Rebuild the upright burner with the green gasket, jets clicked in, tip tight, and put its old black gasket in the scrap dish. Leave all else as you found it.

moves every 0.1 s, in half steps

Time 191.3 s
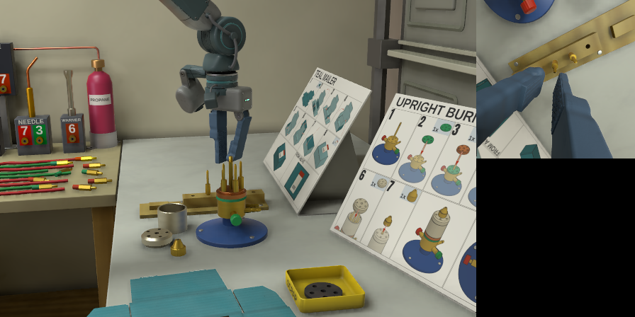C515 R490582543500600499416500554016e424464500

hold
hold
R498496498500500500500
hold
R498500498
R498514498
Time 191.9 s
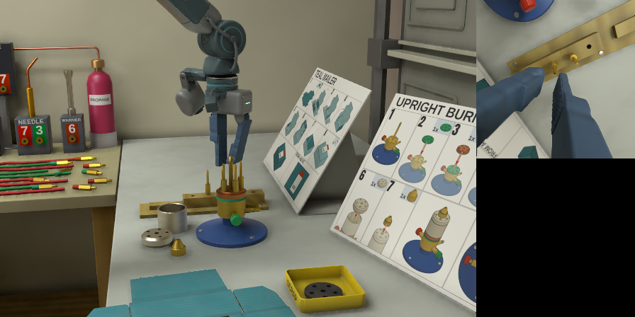C515 R490584543500600499415500553016e424464501

R498526498
R498532500
R498530498
R500522498
R501514496
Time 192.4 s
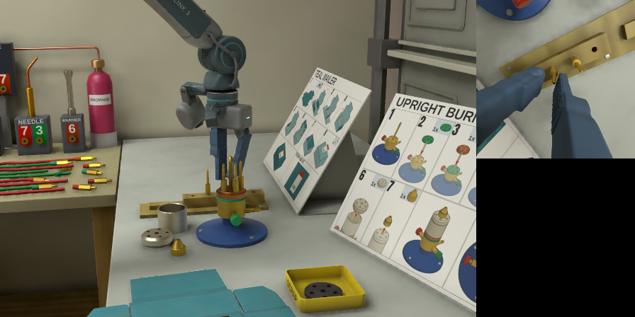C515 R489592543500600499415500553016e426469502

R502506498
hold
hold
R498496498500500500484
hold
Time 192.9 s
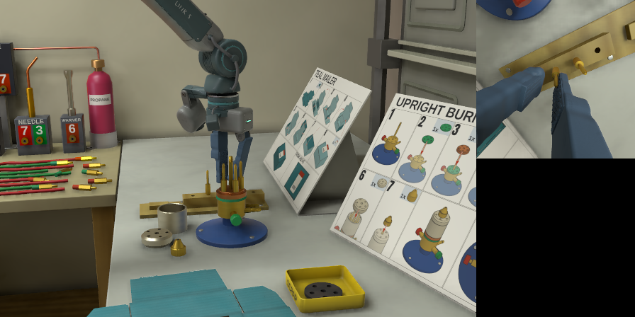C515 R490593543500600499415500553016e427470502

hold
hold
hold
hold
hold
hold
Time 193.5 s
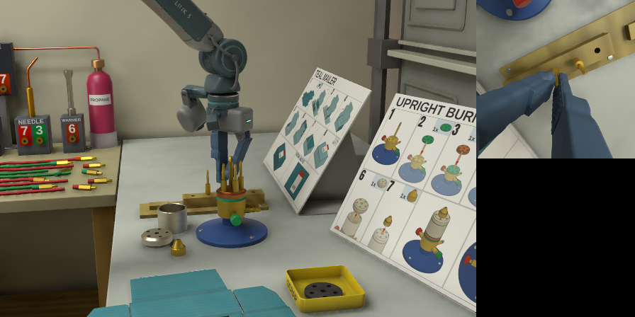C515 R490593543500600499415500553004e427470502

R498476498
R498448498500498500500
R499418496500492500500
R501406487500486500500
R508408470500482500500
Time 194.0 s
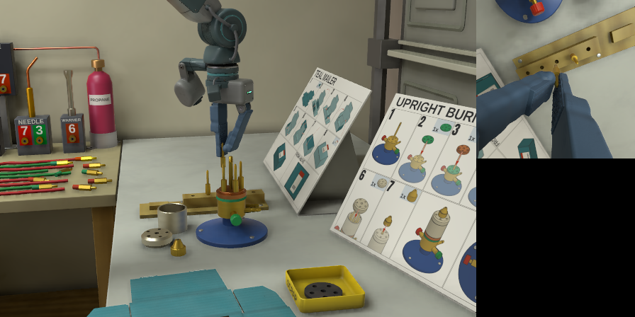C515 R490576541500600500412500547004e423461499

R512424450500476500500
R520448428500470500500
R525470413498466500500
R523486413498470500500
R519496424498474500500
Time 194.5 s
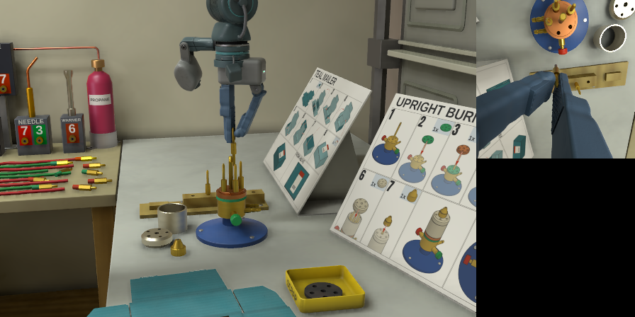C515 R496566522500600500402500522004e422452488

R513500444500482500500
R509502463500488500500
R503500483
R499498496
hold
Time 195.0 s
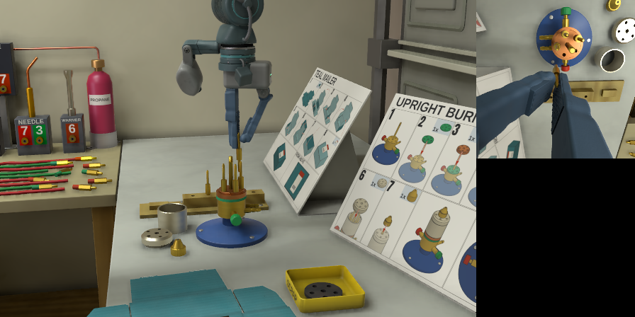C515 R498567515500600500401500514004e424451483

hold
R487498488500488500500
R479502478500478498500
R479510478500480498500
R485518487500486500500
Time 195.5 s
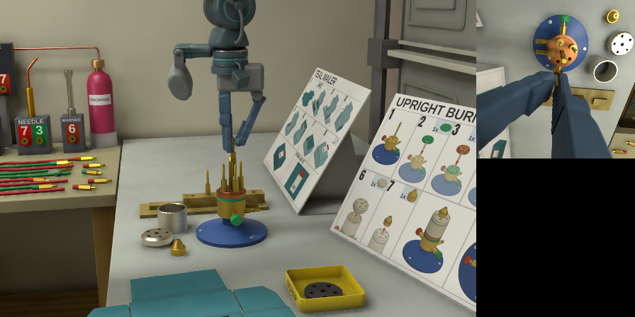C515 R495569512501600500400501502004e422449482

R492522493
R498520498
R498516500
R498512500500500498500
R498506498
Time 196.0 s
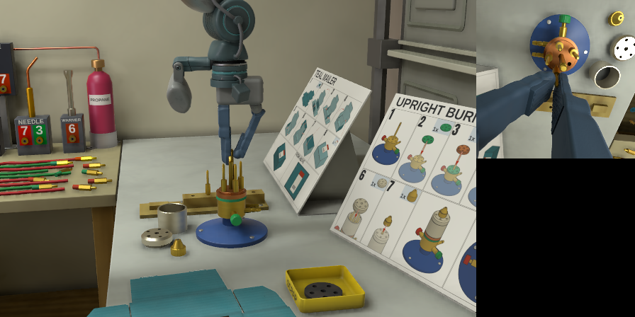C515 R494574511501600500400501500004e424451482

hold
R498498500
hold
R496500501
R498512500
R498524498
R498528498
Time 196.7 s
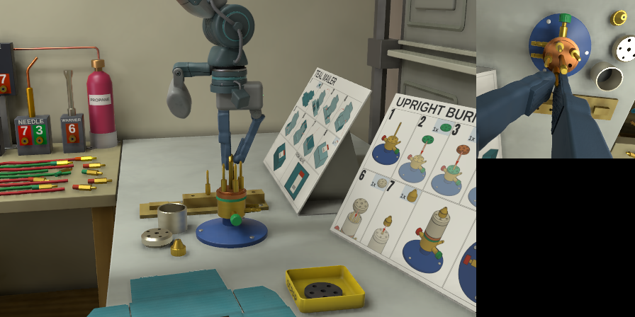C515 R494577511501600500400501500004e425453483

R498524498
R498524500
R498532498
hold
hold
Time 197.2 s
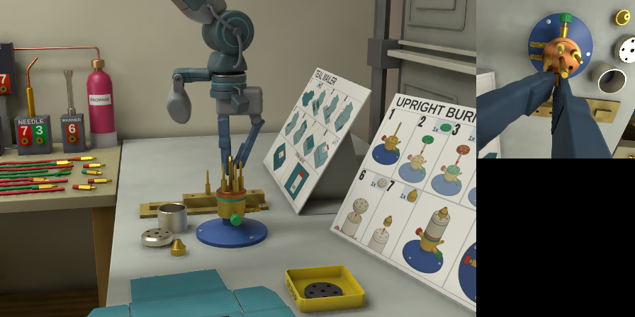C515 R494579511501600499400501500003e426454484

R496518499
R496506499
R496498499
R496494499
hold
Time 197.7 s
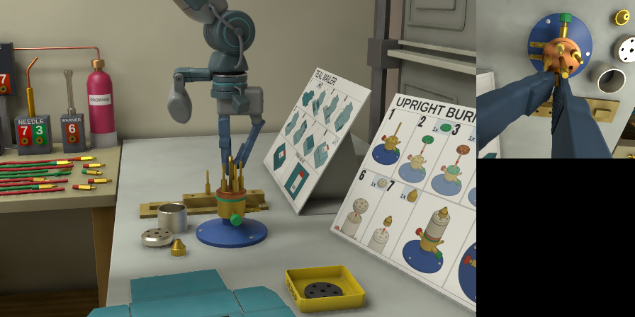C515 R494579511500600499400500500003e426454483

R498492498
hold
hold
R498492498500500500510
hold
hold
